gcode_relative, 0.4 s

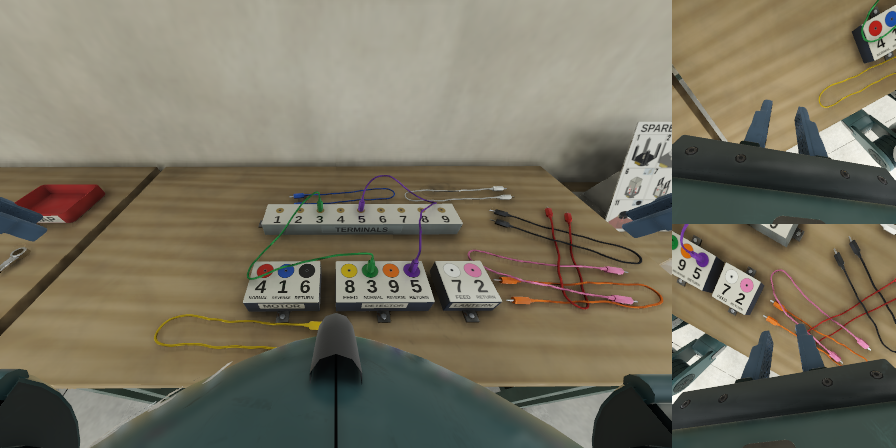R 326 -415 214, 26 24 -93, 67 -74 0, 30. L 322 419 211, 25 -22 -94, -66 -75 0, 30. Base. Head 0 46. Camera 110 0 428, 70 0 -72, 0 -100 0

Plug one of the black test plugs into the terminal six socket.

M100 (base) 17.7 -64.7 0.1
